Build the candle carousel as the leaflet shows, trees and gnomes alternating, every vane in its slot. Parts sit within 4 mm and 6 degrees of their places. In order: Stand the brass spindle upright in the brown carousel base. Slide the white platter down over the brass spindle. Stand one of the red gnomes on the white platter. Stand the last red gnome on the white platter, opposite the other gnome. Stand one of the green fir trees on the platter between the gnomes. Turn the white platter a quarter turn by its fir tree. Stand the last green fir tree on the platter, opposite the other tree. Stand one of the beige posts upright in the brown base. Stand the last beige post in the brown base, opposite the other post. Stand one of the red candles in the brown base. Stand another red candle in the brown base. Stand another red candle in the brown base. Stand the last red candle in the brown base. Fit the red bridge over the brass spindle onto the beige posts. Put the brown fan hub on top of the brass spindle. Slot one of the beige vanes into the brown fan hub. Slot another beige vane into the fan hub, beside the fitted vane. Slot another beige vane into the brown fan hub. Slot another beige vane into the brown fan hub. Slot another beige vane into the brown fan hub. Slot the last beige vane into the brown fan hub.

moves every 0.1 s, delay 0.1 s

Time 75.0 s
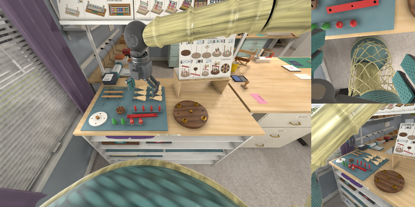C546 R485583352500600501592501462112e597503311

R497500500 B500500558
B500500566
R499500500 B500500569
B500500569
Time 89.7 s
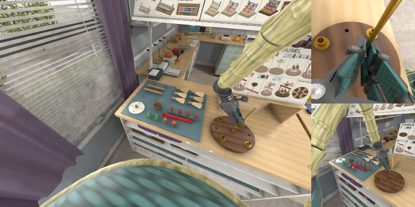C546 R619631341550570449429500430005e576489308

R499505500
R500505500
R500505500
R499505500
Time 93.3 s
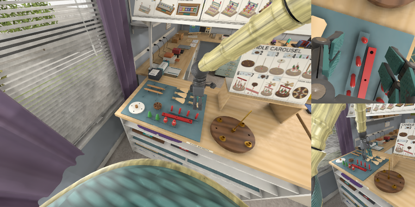C546 R565623370518598492461500408070e583480297

R455507512505490516500e527516505
R455508511505490516500e528520508
R454507511505490517500e529523510
R454507511504490517500e529528513
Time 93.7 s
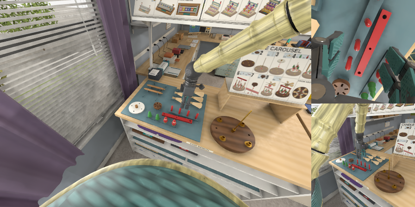C546 R545626375496600501476500403070e592486299

R454507511503490517500e529533516
R454507512502490517500e529538518
R455507512502489517500e527543519
R455508511501489517500e525548520
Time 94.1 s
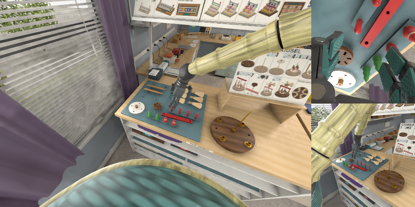C546 R525629380473596502491499400070e603499306

R455507510501490517500e522552522
R455507511500490517500e518555523
R455508511499490517500e514559523
R454508510499490517500e509563523
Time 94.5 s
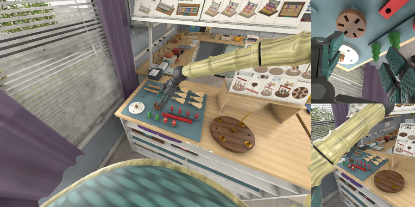C546 R506631385451587496507500400070e611519315

R454508510498490517500e503565523
R455509510497490517500e497566522
R455510511497490517500e489567522
R455511511496491516500e483566520
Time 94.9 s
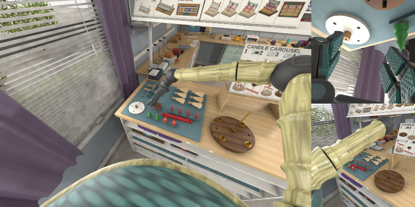C546 R487634390434573484523500403070e611546325

R457512510496491516500
R460513509496491515500
R469512508497494510500
R478510506
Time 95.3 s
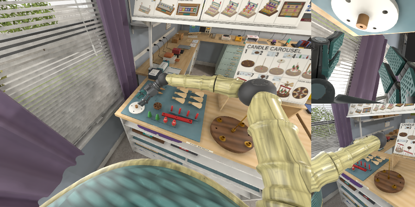C546 R469639394423557470536500407070e601571333

R488505503
R496502500
hold
hold
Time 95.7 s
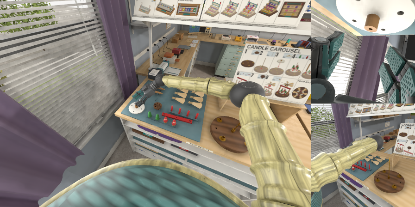C546 R465641396422555470536500407070e595576336

R496509498500500500470e499511500
R493517496e496514501
R494521496e497514500
R497518498e499511499
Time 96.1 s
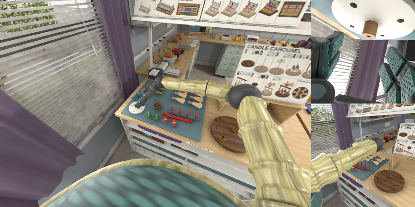C546 R463646395422555470536500407070e595580336

R499514498e498507500
R499507500e500503499
R498503500e499502500
Re499502500
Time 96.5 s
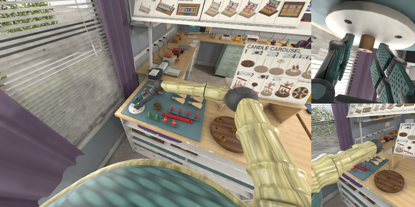C546 R463651394422555470536500407040e594583336

hold
R500500500501500500469
hold
hold
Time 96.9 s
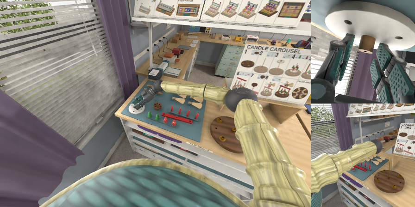C546 R463652394422555470536501407032e594584336

hold
hold
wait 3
R500490499
R500479499
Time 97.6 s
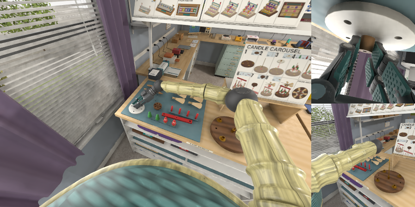C546 R463651394422555470536501407021e594584336

R502470499500499500500
R506467497499497500500
R515467493499493500500e510485497
R524468489500489500500
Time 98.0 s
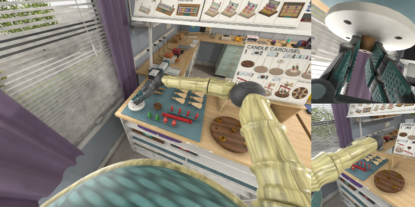C546 R465638393423555468539500408021e596576336

R534469485500485501500
R540471481500483501500
R544476479499483500500e520488491
R546478479499482500500e519491491
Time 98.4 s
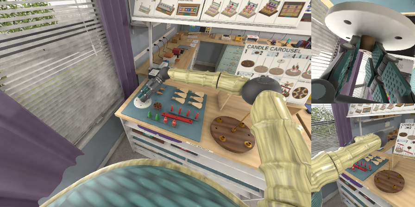C546 R480625386431555453557502418021e603569333

R547481479499482500500e518492491
R547483478499482500500e518489490
R547483477499482499500e518491490
R548483478499482499500e518490489
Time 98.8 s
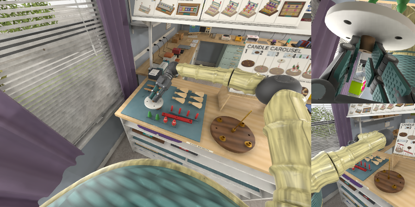C546 R500617376445555437576501435021e612564328

R549485478499482500500e517488489
R548485478499482500500e518491488
R548484478500483499500e518491488
R548484478500483499500e518489487
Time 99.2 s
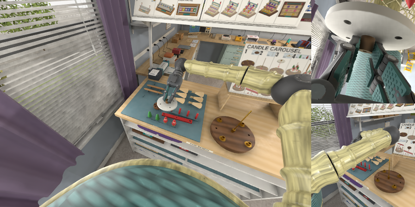C546 R520610367463555425590501456021e621560323

R548484478499482500500e517486486
R548484479499482500500e512468485
R547485479499482499500e506450483
R547483479500483499500e502443482
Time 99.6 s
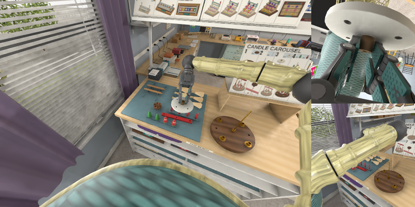C546 R541604357482555419598501479021e628552316

R547483479500483499500e499442480
R548483479500482500500e496442478
R548484479500482500500e493443476
R549484479500482499500e490444474
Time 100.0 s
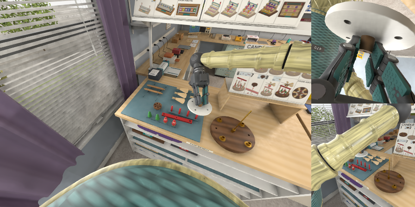C546 R561597347503555417600501504021e629528307

R548485479500483499500e488446473
R548486479500483499500e486447472
R549489479500482499500e483450472
R549492479500482500500e481453472
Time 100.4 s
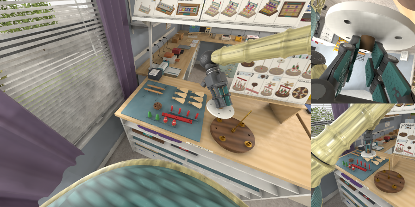C546 R582591338524555420596500529021e624505296

R546497480500484500500e481460475
R540501483501486499500e482467479
R530505487500491499500e482476487
R521507491500496500500e484483494
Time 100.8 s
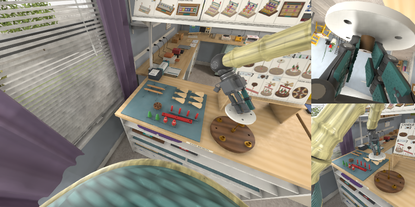C546 R601590330540555427588500548021e617488285

R510505496e489491498
hold
hold
R500499500
